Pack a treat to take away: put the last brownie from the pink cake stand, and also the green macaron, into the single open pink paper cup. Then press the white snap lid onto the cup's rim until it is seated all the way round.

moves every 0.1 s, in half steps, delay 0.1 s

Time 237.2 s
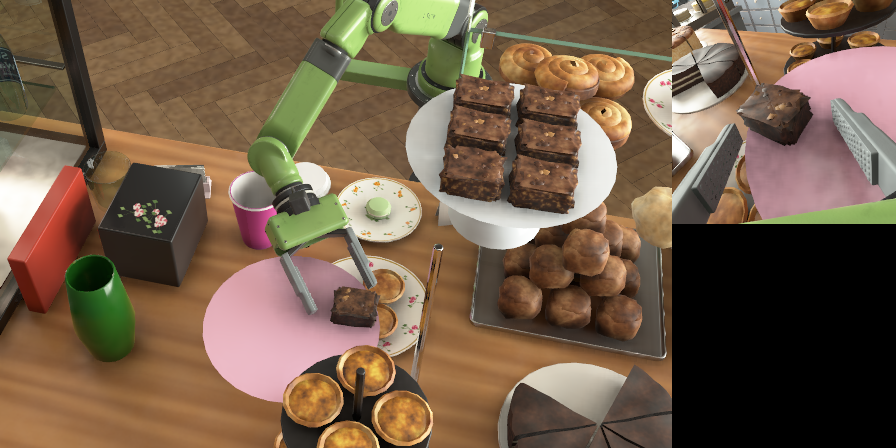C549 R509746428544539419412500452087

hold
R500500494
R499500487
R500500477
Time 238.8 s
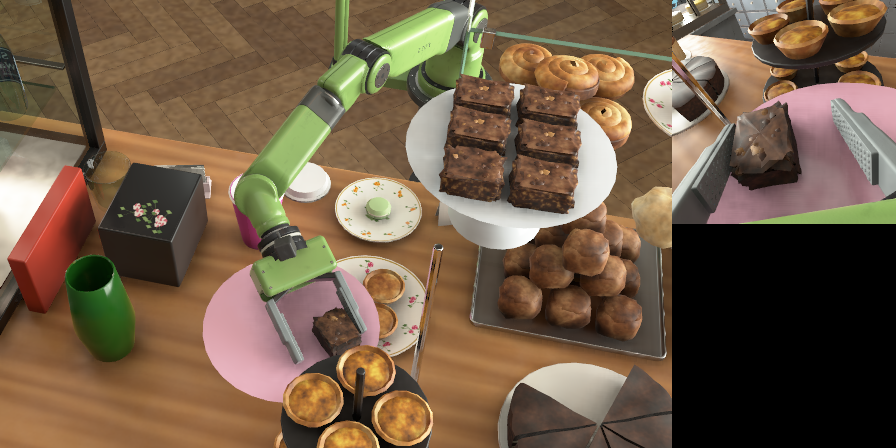C549 R504746408544540419412500452087

R498500507500500500488
R500500522
R500500534498500501477
R499502537
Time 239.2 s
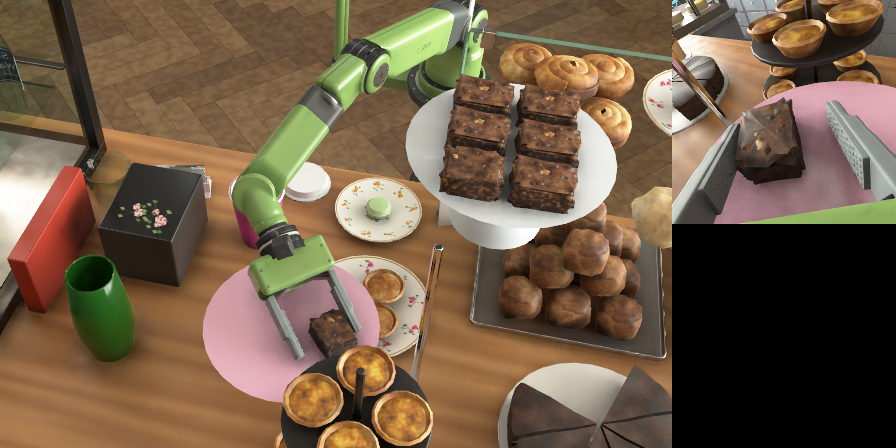C549 R503746410544539419412500452071

R498502533500500500500
R499500520
hold
hold
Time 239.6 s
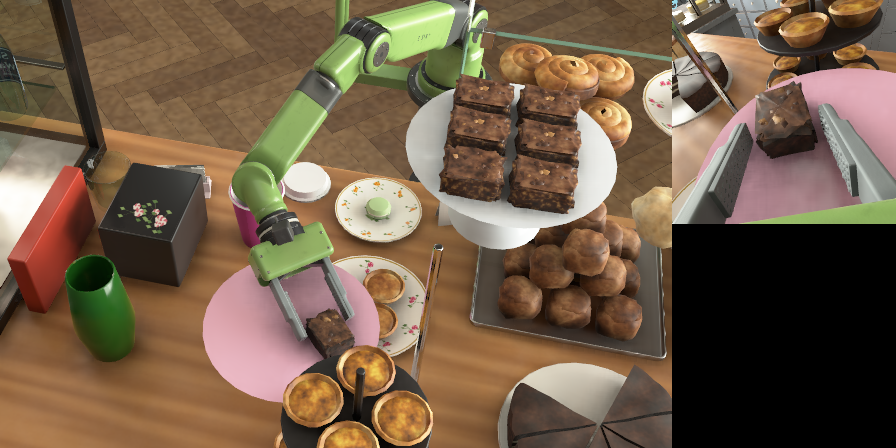C549 R503746415544539419412500452064

hold
R497502499500500500478
R494502496
hold
R497500499
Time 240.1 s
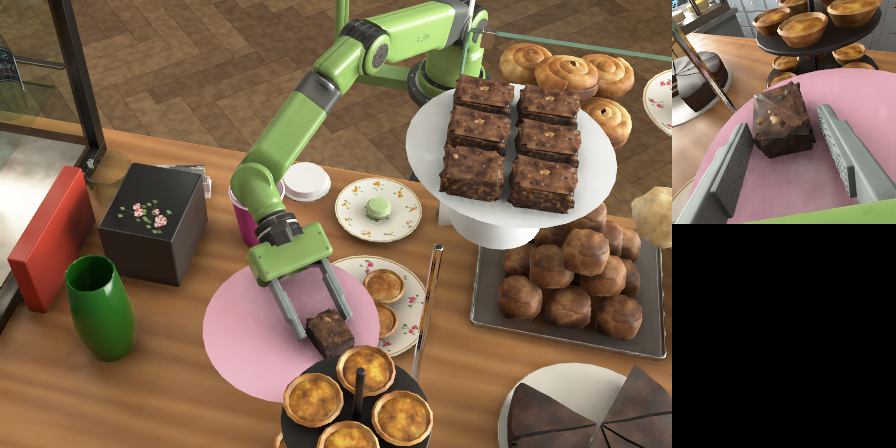C549 R503746415544539419412500452056

hold
hold
hold
hold
